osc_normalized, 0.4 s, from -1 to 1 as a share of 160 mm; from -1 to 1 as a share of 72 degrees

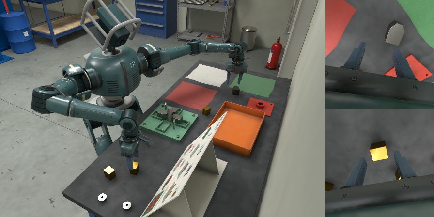R 494 -175 70, 1 0 -100, 63 -78 1, 56. L 336 610 97, -1 -1 -100, 61 80 -1, 56. Base. Camera 1116 -477 819, -66 48 -58, 59 81 -1

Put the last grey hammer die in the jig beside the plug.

[0.000, 0.000, 0.000, 0.000, 0.000, 0.000, -0.01, -0.024, 0.206, -0.143, 0.004, -0.004, -0.044, -0.01, 0.000, 0.000, 0.000]
